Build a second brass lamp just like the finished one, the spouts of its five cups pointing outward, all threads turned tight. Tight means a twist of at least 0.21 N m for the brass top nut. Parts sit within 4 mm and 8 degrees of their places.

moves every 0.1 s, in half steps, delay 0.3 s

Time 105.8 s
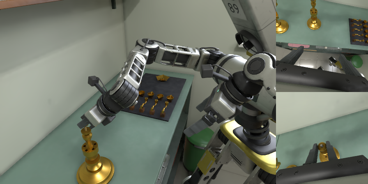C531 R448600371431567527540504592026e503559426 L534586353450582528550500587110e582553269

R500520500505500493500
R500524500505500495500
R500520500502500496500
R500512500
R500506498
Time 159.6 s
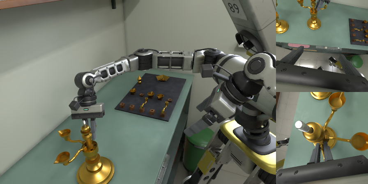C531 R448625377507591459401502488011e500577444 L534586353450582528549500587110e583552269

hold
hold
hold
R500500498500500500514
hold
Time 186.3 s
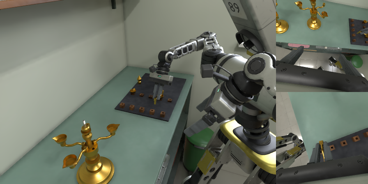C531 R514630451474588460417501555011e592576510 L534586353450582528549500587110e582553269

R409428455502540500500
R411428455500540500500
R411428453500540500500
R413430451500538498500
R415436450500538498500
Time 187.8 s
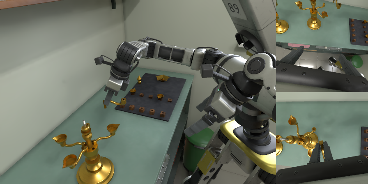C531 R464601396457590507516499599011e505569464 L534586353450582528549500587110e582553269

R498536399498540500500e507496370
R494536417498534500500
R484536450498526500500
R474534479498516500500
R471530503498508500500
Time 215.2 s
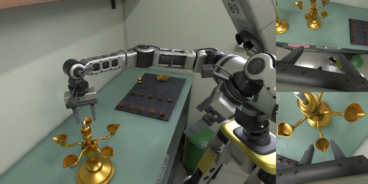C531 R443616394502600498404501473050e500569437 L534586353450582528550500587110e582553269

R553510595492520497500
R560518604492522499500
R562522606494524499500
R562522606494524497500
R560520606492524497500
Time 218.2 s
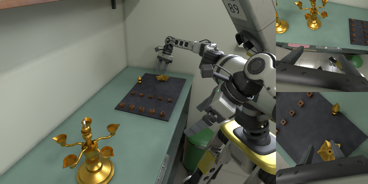C531 R533643556467592478445501583050e593588509 L534586353450582528550500587110e582553269

R501522506
R498510502
hold
hold
R500500500
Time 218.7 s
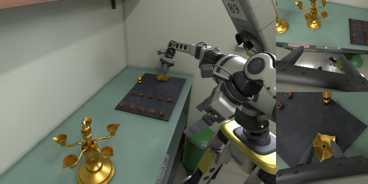C531 R536651562465591479449500586050e587592509 L534586353450582528550500587110e582553269

hold
R502502500500500500484
R502506502
R502516502
R502526502
R502530502
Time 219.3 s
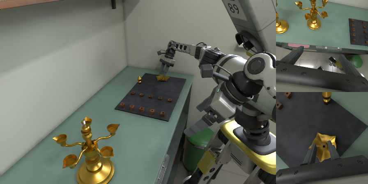C531 R536652562465591479449500586034e587592509 L534586353450582528550500587110e582553269

R502530502
R500526502
R502516500
R500508500
hold
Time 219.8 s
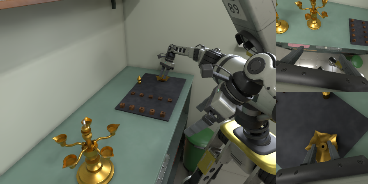C531 R537659563465591479449500586034e584596509 L534586353450582528550500587110e582553269

R500500500
hold
hold
R500500500500500500465
hold
hold
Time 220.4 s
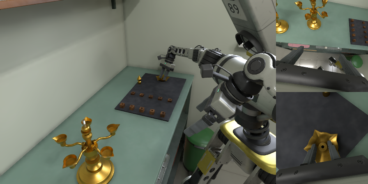C531 R537660563465591479449500586034e584596509 L534586353450582528550500587110e582553269

hold
R500496500
R500490500
R498476496
R495460487
R487450472500498500500
R478446451500496500500
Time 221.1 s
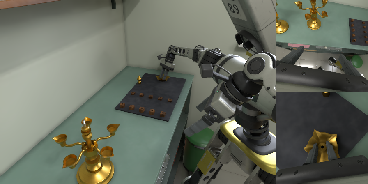C531 R537659563465591479449500586025e584596509 L534586353450582528550500587110e582553269

R468450430500494502500e554492486
R458456410500492502500
R454462398498492502500
R452464394498492502500
R452464394498492502500e517498494
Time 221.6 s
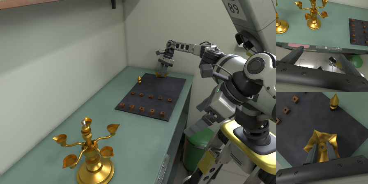C531 R531646550465591479446499584025e598591507 L534586353450582528550500587110e582553269

R450462393500492502500
R450462393500492502500
R452464394498492502500
R450464393498492502500e479494510
R450464393498492502500e468496512
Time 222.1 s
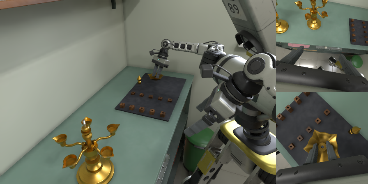C531 R519637524466591476441499581025e603589505 L534586353450582528550500587110e582553269

R450464393500492502500e458492515
R452464394500492502500e450490516
R452464396498492502500e438486517
R452464396498492502500e430484516
R452464394498492502500e420486513
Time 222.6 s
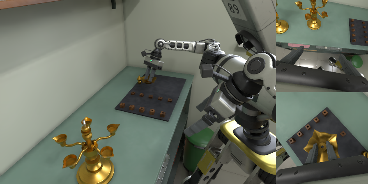C531 R505627492467591474435498576025e593586509 L534586353450582528550500587110e582553269

R452462394500492502500e407486507
R452464396500492502500e397484500
R452464396500492502500
R452464396498494502500
R452464394498494502500
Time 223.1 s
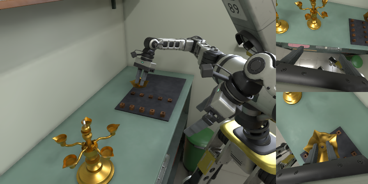C531 R492617464468590471429498571025e569581512 L534586353450582528550500587110e582553269

R452464394500492502500
R454464396500492502500
R454464396498492502500
R452462396498492502500
R452462394500492502500e410466425
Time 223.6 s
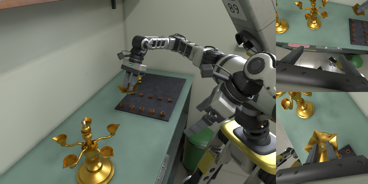C531 R480609438469590468425498566025e545576506 L534586353450582528549500587110e582553269

R452464394500492502500
R452462396500492502500
R452464396498492502500
R454464396498492504500
R454466398500494504500
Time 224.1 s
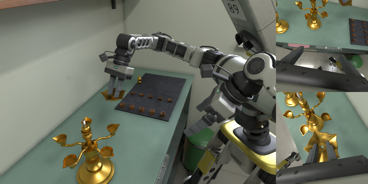C531 R466598406472590466420498560025e515567482 L534586353450582528549500587110e582553269

R455472404500494502500
R460484415498494502500
R466494432
R476502451
R483506470
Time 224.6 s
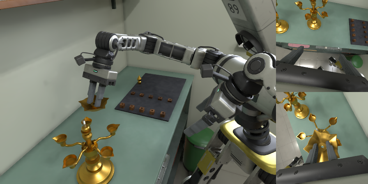C531 R453590379473589463416497554025e504562456 L534586353450582528549500587110e582553269

R490506485
hold
hold
R500500500
R500500500
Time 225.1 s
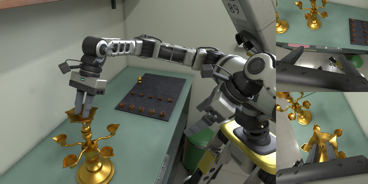C531 R448591369473589462416497554025e502562447 L534586353450582528550500587110e582553269

hold
R502502502
R504506502502498500500
R504512502
R502518502500500500500
R500520502
R502520502
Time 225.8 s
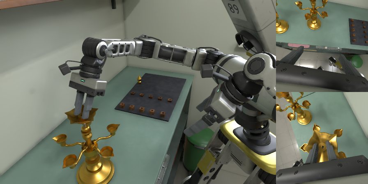C531 R449592369473589463415496553025e502562448 L534586353450582528550500587110e582553269

R502518500
R502518500500500498500
R500516500503500494500
R498516500505500491500
R498510498505500491500
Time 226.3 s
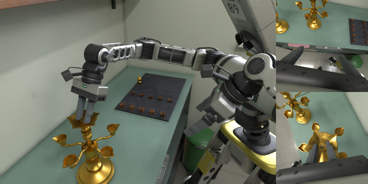C531 R449597369472588463416496553025e502565449 L534586353450582528550500587110e582553269

hold
hold
hold
R500498500500500500500
R500500500500500500510
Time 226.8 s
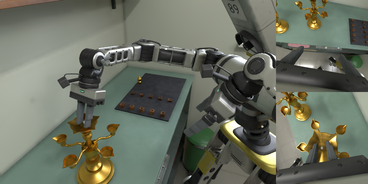C531 R449601369478591465415500553025e501566446 L534586353450582528550500587110e582553269

R500500500500500500509
hold
hold
R500500502
R502494502
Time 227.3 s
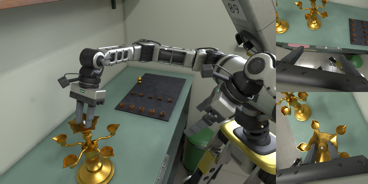C531 R448601369478591465415500553034e501566446 L534586353450582528550500587110e582553269

R502484504
R505474509500498500500
R508468519
R514476538502494498500
R517486558504490498500e510490550
R522504585506486497500
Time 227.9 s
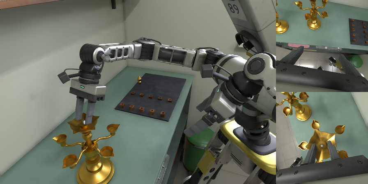C531 R449596371478591465415500553034e502564447 L534586353450582528550500587110e582553269

R526520604506482497500
R529530612506480497500
R531532616507480495500
R531532616509480495500
R531532616508480497500
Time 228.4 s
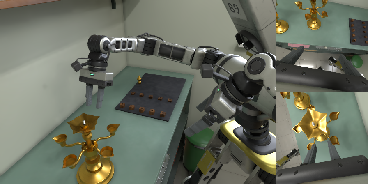C531 R456598394485593467409499541034e507566467 L534586353450582528550500587110e582553269

R531532616508480497500
R528530618508480497500
R529532616508480497500
R531532616508482497500
R531532616508482497500
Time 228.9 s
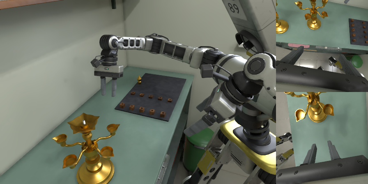C531 R464606426493596472403499523034e520572488 L534586353450582528550500587110e582553269

R528532618508480499500
R529530616508480499500
R529530616508480499500
R526532618508480501500
R528532618510480501500
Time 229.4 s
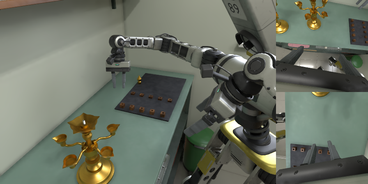C531 R471614455498597477400500507034e533575500 L534586353450582528550500587110e582553269

R529530616510480499500
R528530618508480499500
R528532618508480501500e539506515
R526532618508480503500e535510510 Le498504500
R527530616508480503500
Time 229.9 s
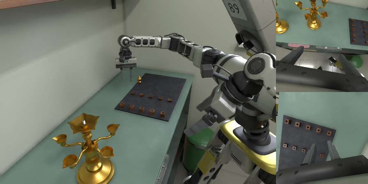C531 R479622486502599485401500488034e547577507 L534586353450582528550500587110e582553269

R527530616510480503500
R528532618510480501500
R527530616508480503500
R527532614508480503500
R525534610508482503500
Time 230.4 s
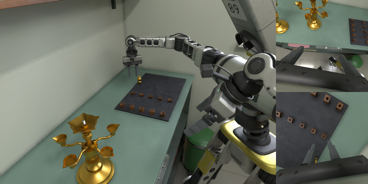C531 R487631518502600492405500470034e556578510 L534586353450582528550500587110e582554269

R519540593508484503500
R514544572506488503500
R507542545504492502500
R503538523504496502500
R501528508
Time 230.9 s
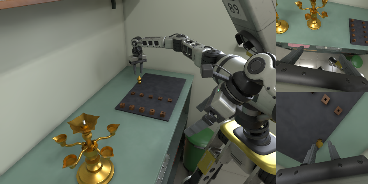C531 R494642548501600498411500454034e553578509 L534586353450582528550500587110e582554269

R500516502
R498506500
hold
hold
R500500500500500500510
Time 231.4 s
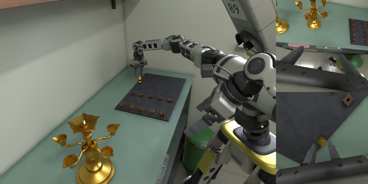C531 R494648552500600500412500452034e550579508 L534586353450582528550500587110e582554269

hold
hold
hold
R500504500
R500510500
R500522502
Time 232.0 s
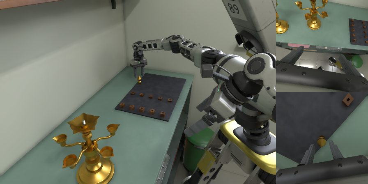C531 R494648552500600500412500452044e550579508 L534586353450582528550500587110e582554269

R500536502
R502542502
R500542502
R500534500
R500522500
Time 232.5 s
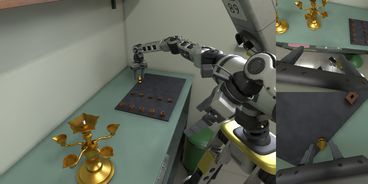C531 R494656552500600500412500452044e547580507 L534586353450582528550500587110e582554269

R500512500
hold
hold
hold
R500498500500500500460
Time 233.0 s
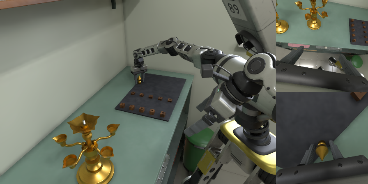C531 R494661552500600500412500452044e544581506 L534586353450582528550500587110e582554269

R500500500500500500460
R500500500500500500463
hold
R500496500
R500490500
R498476496500498500500
R498462486500496500500
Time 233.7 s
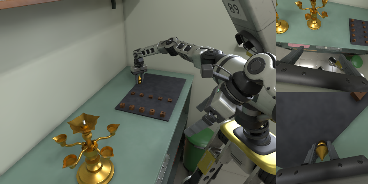C531 R494661552500600500412500452031e544581506 L534586353450582528550500587110e582554269

R492454467500490500500
R484452446500484500500e543494513
R475456423500478500500e537498508
R471466402500472500500e526500505
R469472390498468500500e512500503
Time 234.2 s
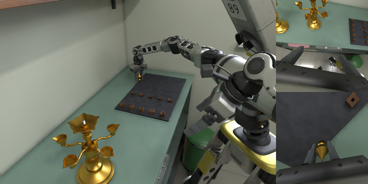C531 R493653547500600500415500447031e553578509 L534586353450582528550500587110e582554269

R467476383498468500500e498502500
R465476383498468500500
R465476383500466500500
R465476383500466500500
R465476385498468500500
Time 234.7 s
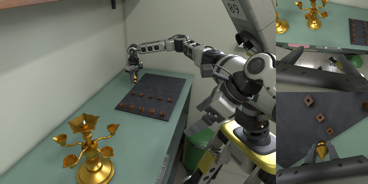C531 R486645522500600500430500429031e556579510 L534586353450582528550500587110e582554269

R467476385498468500500
R467476383498468500500
R465476383500466500500
R467476385500466498500
R465474385500468500500e432488460 Le500500500
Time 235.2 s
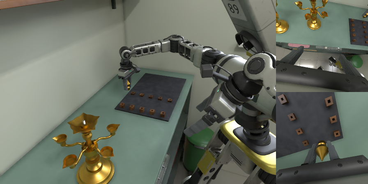C531 R476638488499600500458500409031e544578506 L534586353450582528550500587110e582554269

R467474385498468500500
R465474385498468500500
R467478385500468500500
R469478392500470502500
R471478404500472502500
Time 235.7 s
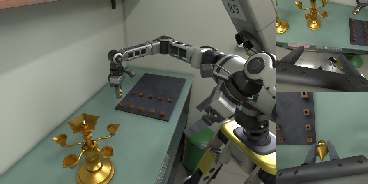C531 R467632460500600500485500401031e529576497 L534586353450582528549500587110e582554269

R478482427498478500500
R486488452498486500500
R493494475500492500500
R497496490
hold
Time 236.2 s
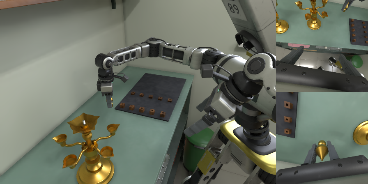C531 R459626433500600500511500401031e513574481 L534586353450582528549500587110e582554269

hold
hold
R500494500e500490500 L500496500
R500482500e502478502 L500482500e502478500
R502466500e502464502 L502466500e502464500
